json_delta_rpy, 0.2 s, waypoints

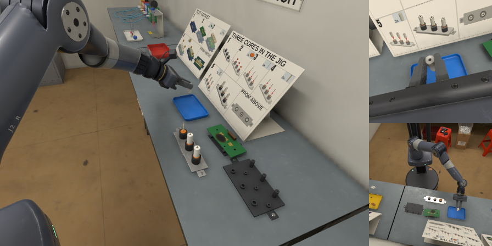R 714 364 125, 83 -18 -53, -21 -98 0, 17. Base. Camera 288 -196 516, 46 62 -64, 82 -57 3

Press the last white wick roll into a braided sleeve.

{"arm": {"position": {"x": -34.4, "y": -39.2, "z": 2.9}, "rotation": {"roll": -0.1, "pitch": 0.1, "yaw": -1.0}, "grip": 0.11}, "base": {"forward": 0.0, "left": 0.1, "turn_left": 0.0}}
